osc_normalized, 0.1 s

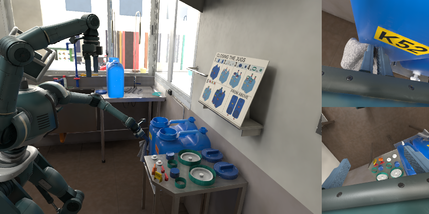R 352 -24 1316, 0 0 -100, 0 100 0, 110. L 610 467 732, 61 25 -75, 38 -93 -1, 9. Base. Camera 600 -972 1482, 7 95 -32, 100 -5 6

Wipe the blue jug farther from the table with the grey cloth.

[0.000, 0.000, 0.000, 0.000, 0.000, 0.000, -1.00, 0.002, 0.000, -0.126, 0.000, 0.000, 0.000, 0.91, 0.000, 0.000, 0.000]
